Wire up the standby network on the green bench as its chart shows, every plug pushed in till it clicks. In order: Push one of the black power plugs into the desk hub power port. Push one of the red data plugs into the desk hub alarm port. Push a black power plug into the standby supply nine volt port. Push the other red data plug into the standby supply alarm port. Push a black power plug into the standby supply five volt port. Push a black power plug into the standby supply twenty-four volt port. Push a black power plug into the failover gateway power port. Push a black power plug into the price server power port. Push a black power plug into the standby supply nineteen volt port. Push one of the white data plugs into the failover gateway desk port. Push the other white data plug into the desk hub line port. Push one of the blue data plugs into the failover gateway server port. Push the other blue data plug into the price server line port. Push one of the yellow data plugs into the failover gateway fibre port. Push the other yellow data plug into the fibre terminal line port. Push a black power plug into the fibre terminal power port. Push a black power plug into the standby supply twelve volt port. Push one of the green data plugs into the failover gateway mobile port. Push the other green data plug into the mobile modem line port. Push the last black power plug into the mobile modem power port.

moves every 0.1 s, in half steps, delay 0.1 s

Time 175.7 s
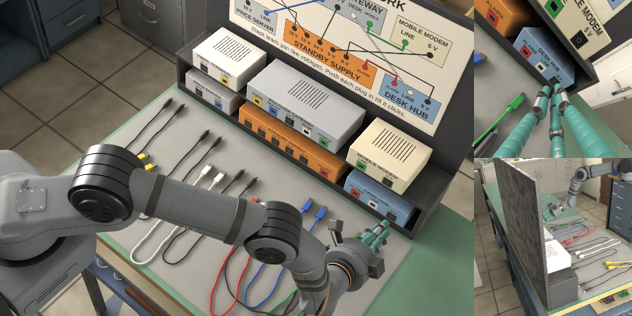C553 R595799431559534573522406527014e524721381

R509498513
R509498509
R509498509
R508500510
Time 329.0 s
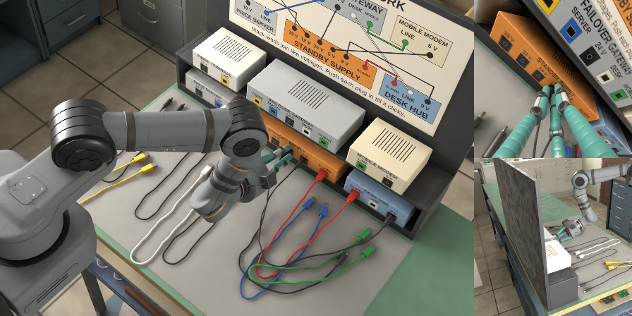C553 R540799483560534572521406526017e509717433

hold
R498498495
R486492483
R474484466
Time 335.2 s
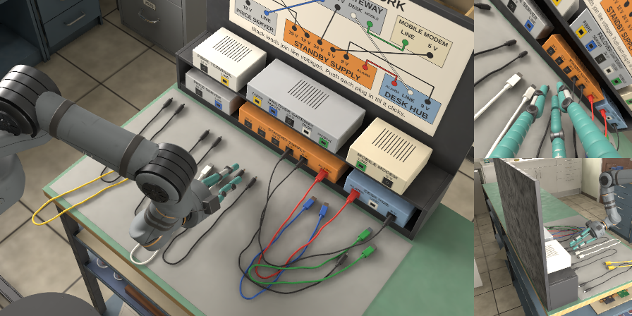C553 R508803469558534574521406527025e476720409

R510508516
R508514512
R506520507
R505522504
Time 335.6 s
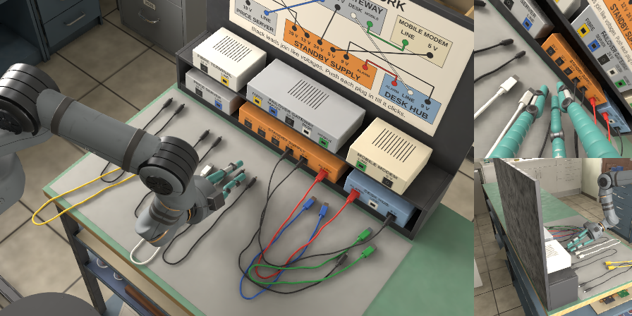C553 R510804472558534574521406527025e477721414

R504520502
R502518501
R500514500
R500514500499500502475
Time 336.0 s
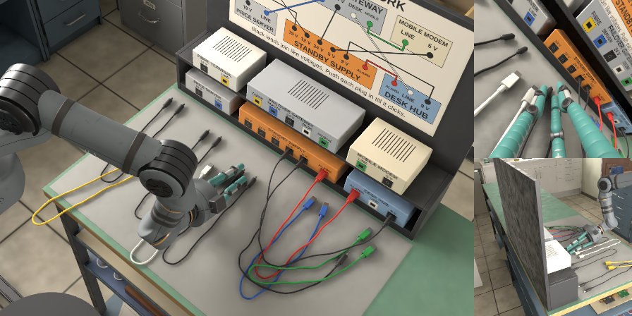C553 R511808473558533574520406526025e476725415

hold
hold
hold
hold
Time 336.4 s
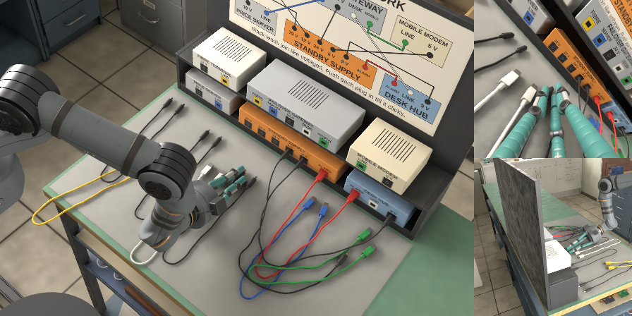C553 R511809472558532575520405525016e476726414

hold
hold
hold
hold
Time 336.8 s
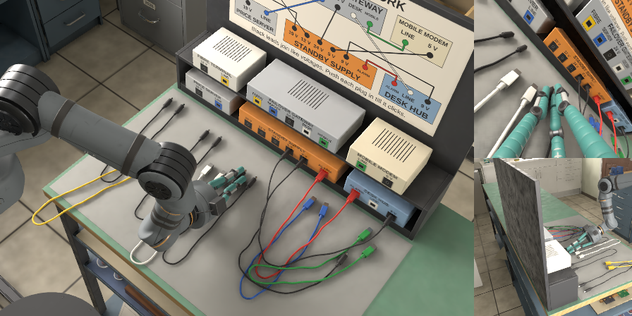C553 R511809472559532574520405526014e476726415

hold
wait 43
R496506505
R496498505
R496478505
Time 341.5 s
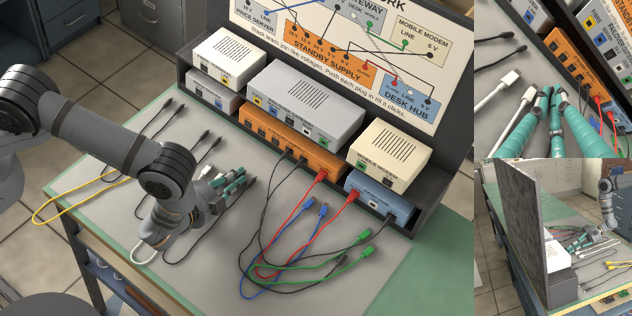C553 R511809472558533574520406526013e476725415

R499454502
R500446500
R500452500
R500472500
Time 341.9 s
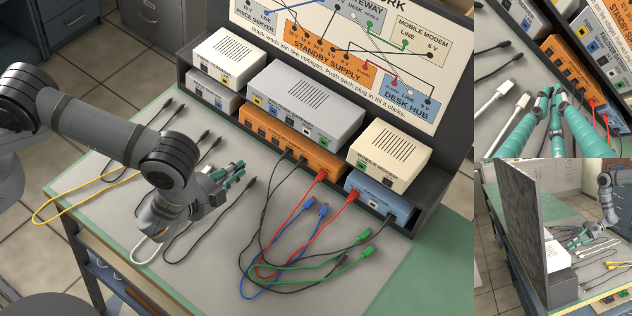C553 R511800473558535574521406527013e478715415

hold
hold
hold
hold
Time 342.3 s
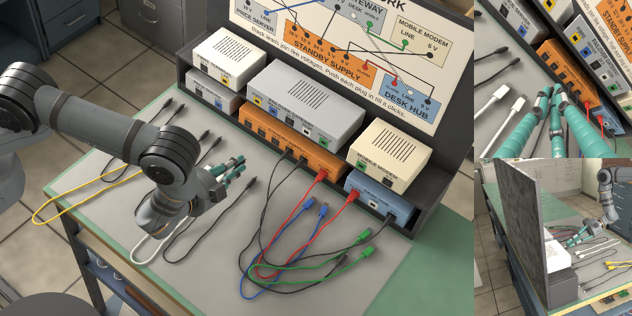C553 R511798473558534574521406526013e478714414

hold
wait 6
R519500511
R542498524500502500500
R559502540498504499500
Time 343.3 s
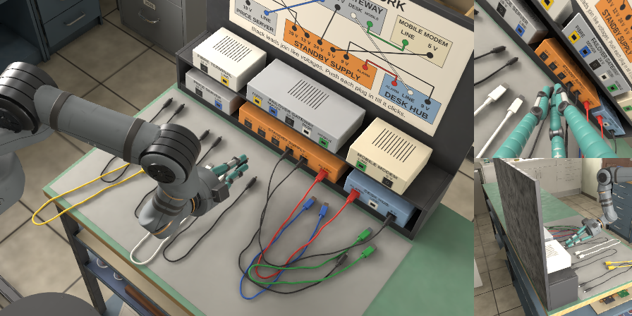C553 R513798474558533574521406526013e478714415

R563506544
R552510541
R534508531
R519506517
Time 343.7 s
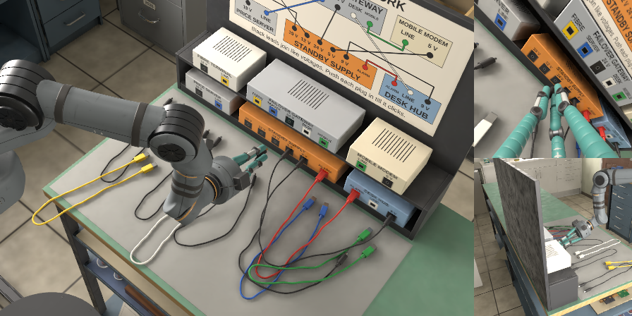C553 R525799483559534574521406526013e480714427

R507502508
hold
hold
hold
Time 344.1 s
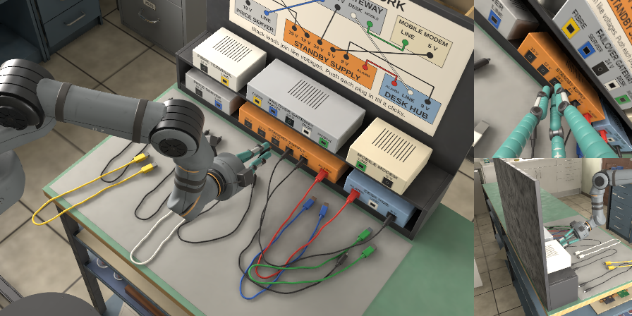C553 R527800485559534573521406527013e480715431

hold
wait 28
R507500508
R512500517
R511500518499500502500
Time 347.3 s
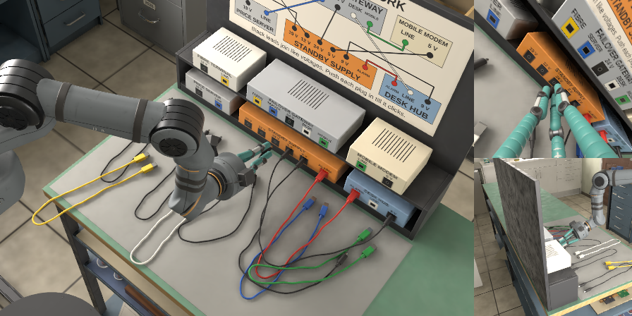C553 R528800486559534573521406527013e480715432

R509500513
R508500510
R507500510
R508500510
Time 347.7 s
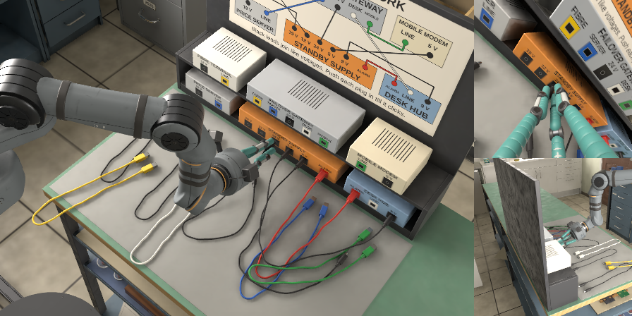C553 R530800489559534573522406527014e480715435

R509500513
R511500514
R514500517
R517500521
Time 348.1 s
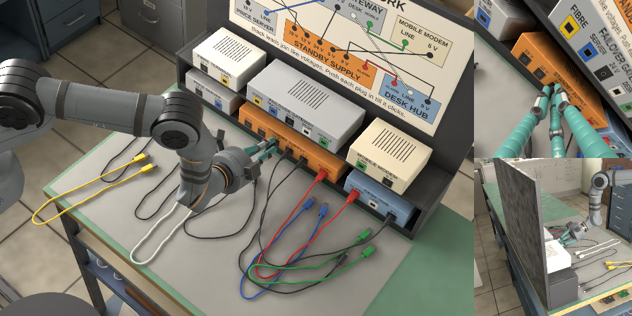C553 R531800489559535573522406527013e480715436

R518500524
hold
hold
hold
R508500510
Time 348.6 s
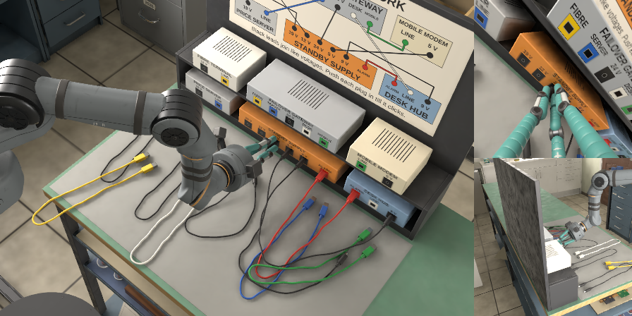C553 R531800490559536573523407527013e480714437

R503500503
R500500500
R497500497
hold
